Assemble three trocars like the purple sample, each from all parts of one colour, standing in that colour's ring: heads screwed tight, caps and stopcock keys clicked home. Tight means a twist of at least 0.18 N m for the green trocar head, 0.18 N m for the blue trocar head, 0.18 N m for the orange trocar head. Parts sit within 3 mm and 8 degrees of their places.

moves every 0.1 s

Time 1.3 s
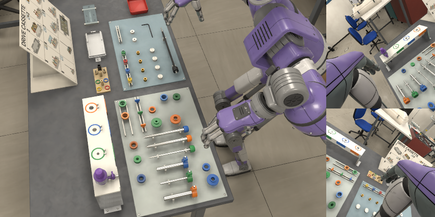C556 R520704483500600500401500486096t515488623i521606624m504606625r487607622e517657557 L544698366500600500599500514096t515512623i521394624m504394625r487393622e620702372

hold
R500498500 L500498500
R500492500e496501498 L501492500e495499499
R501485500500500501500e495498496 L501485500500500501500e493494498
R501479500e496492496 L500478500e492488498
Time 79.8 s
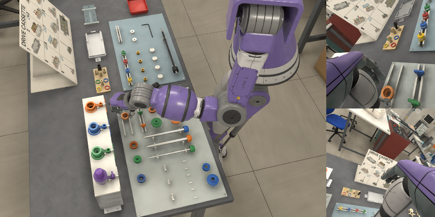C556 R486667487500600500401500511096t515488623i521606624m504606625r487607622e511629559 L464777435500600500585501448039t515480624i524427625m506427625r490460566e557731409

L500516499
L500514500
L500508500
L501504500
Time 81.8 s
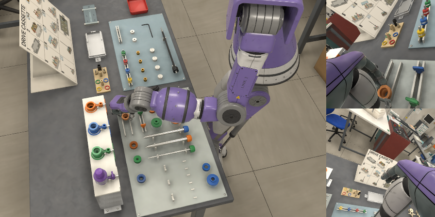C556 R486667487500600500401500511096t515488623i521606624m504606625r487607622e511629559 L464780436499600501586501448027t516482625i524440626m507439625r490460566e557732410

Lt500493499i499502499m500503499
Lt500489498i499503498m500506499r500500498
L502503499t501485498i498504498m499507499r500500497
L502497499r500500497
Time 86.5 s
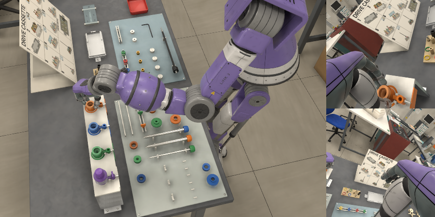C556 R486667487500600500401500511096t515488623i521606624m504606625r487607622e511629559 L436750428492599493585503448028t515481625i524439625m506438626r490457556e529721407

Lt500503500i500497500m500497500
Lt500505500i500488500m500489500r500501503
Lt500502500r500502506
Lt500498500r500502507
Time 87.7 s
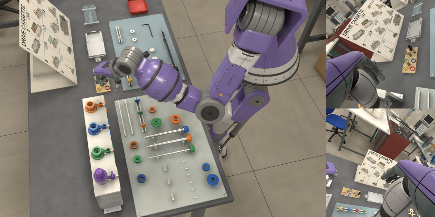C556 R486667487500600500401500511096t515488623i521606624m504606625r487607622e511629559 L457743443493600494580502441039t515481625i524427625m506426626r490460566e539726409

L557514527501513497500
L558518522502514497500
L559521518502514497500
L560524515502514496500
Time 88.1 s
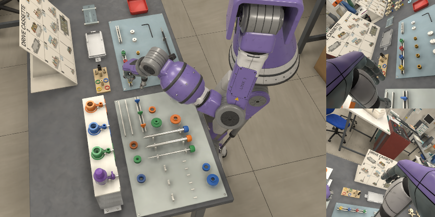C556 R486667487500600500401500511096t515488623i521606624m504606625r487607622e511629559 L480750452496600497568501427039t515481625i524427625m506426626r490460566e556730406

L559524514501514497500e547500490
L558524514501514497500e547497491
L558525514502513497500e548494492
L553529513502511498500
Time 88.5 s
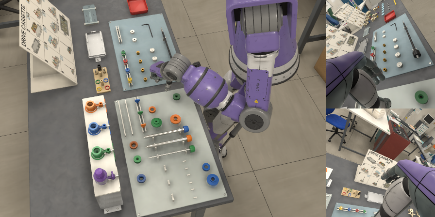C556 R486667487500600500401500511096t515488623i521606624m504606625r487607622e511629559 L504760458499600499553500415039t515481625i524427625m506426626r490460566e575729402

L546539511501508498500
L532540508
L516536504500502499500
L505525501
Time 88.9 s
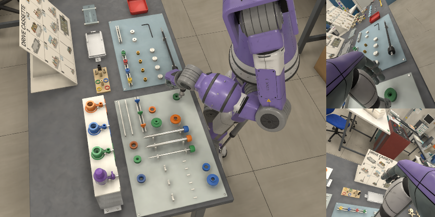C556 R486667487500600500401500511096t515488623i521606624m504606625r487607622e511629559 L515775461500600500548500412039t515481625i524427625m506426626r490460566e588726401

L501513499
hold
L500500500
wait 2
L499506500
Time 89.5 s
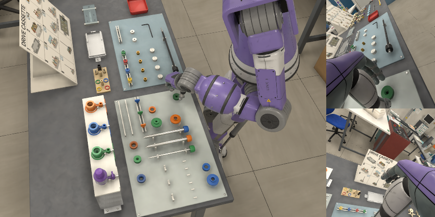C556 R486667487500600500401500511096t515488623i521606624m504606625r487607622e511629559 L515777460500600500548500412039t515481625i524427625m506426626r490460566e588726401

L499512501
L499515501
L500514500
L500508499
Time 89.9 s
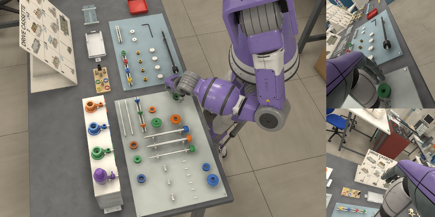C556 R486667487500600500401500511096t515488623i521606624m504606625r487607622e511629559 L515782461500600500548500412039t515481625i524427625m506426626r490460566e588727402

L500503500
Lm501499500
hold
Lm501499500
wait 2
Lt500494500i500504500m500505500
hold
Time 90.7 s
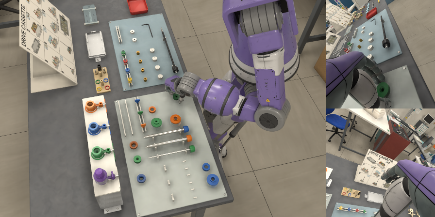C556 R486667487500600500401500511096t515488623i521606624m504606625r487607622e511629559 L515783461500600500548500412037t515479625i524427625m507427625r490460566e588727402

Li500504500m499505500
Lt500495500i500504500m500505500
Lt500495500i500504500m500505500
Lt500495500i500504500m500505500
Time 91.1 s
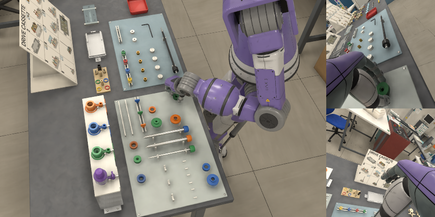C556 R486667487500600500401500511096t515488623i521606624m504606625r487607622e511629559 L515783461500600500548500412026t515474625i524433625m507434626r490460566e588727402

Lt500499499i500504500m500500499
Lt500497499i501500500m500502499
Lt500492498i500501499m500504498
Lt500490498i499502499m500505499r500500497
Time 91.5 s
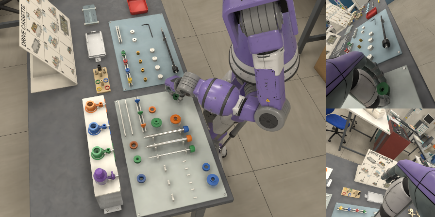C556 R486667487500600500401500511096t515488623i521606624m504606625r487607622e511629559 L515783461500600500548500412025t515474625i524434625m507434625r490460566e588727402

L500495500i499503499
L500486500r500500497e503500502
L497473496r500500497
L493460490500499500500m499506498r500500497
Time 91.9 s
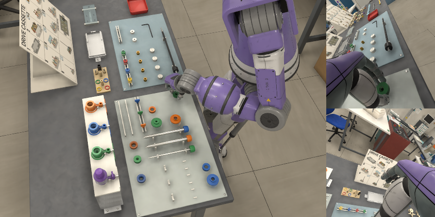C556 R486667487500600500401500511096t515488623i521606624m504606625r487607622e511629559 L515777460500600500548500412024t515473624i524434625m507434626r490460562e588726402

L485456479500497500500
L476459467500495500500t501490498i499504499r500499497
L469470458500493500500t501489498m500506498
L465477453500491500500r500499498e481493480
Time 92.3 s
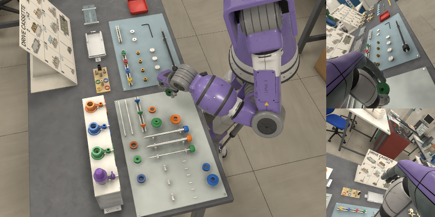C556 R486667487500600500401500511096t515488623i521606624m504606625r487607622e511629559 L506761448500600500554500416023t515472625i523434625m506434626r490459558e582724393

L464481451500490500500i500505499r500499498e482494483
L464482450500489500500t500492498i500503499m500505498e481493484
L464482450500488500500r500499499e480492484
L463481450500488500500e478492485
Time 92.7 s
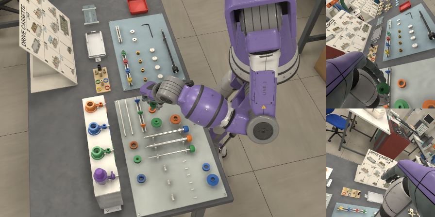C556 R486667487500600500401500511096t515488623i521606624m504606625r487607622e511629559 L491754428500600500566500425023t515473625i524435625m506434626r490458556e574721387

L464482450500488500500e477492486
L464483451500488500500t500490498i499504500m500506498e476491487
L462483450499488500500t500489497r500499500e473489488
L460485451499489500500e470488489
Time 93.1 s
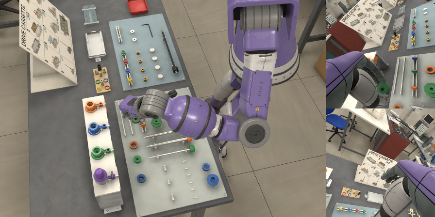C556 R486667487500600500401500511096t515488623i521606624m504606625r487607622e511629559 L476746407500600501578500437023t515473625i523435625m506434625r490457556e564717381

L459490455499491500500e467489492
L455494457499491500500m500507498
L454497460500493501500
L456501463500496501500
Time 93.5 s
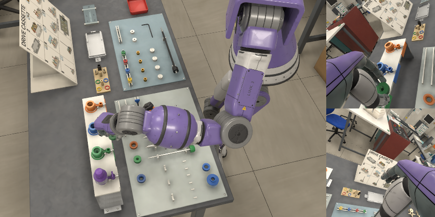C556 R486667487500600500401500511096t515488623i521606624m504606625r487607622e511629559 L459743389501600501585500447023t515472624i523434626m507434626r490457556e549712378

L465505471
L478509483
L489509492
L496506497
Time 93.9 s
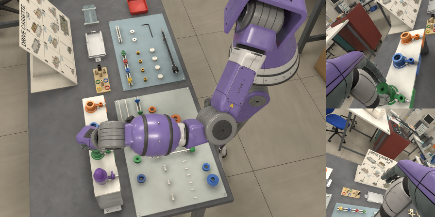C556 R486667487500600500401500511096t515488623i521606624m504606625r487607622e511629559 L449746381501600501585500448023t515472624i523434626m507434626r490457556e538708379

Lt500491498m499506498r500500499
Lt500493499i500503499r499500500
Lm500505498
Lt500492498
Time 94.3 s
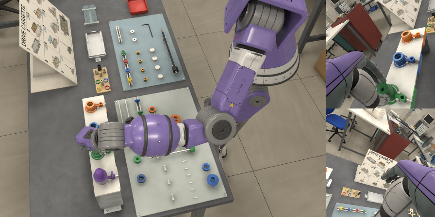C556 R486667487500600500401500511096t515488623i521606624m504606625r487607622e511629559 L448746380500600501585500448024t515473625i524435625m506435626r490457556e538708379

Lr500501501
hold
hold
L499501501
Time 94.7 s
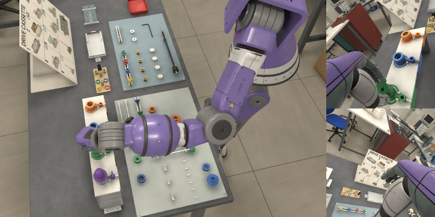C556 R486667487500600500401500511096t515488623i521606624m504606625r487607622e511629559 L448746380500600500585500448024t515473625i524435625m507434626r489458557e538708379

L499502502
L499504502
L500505501
L500504500
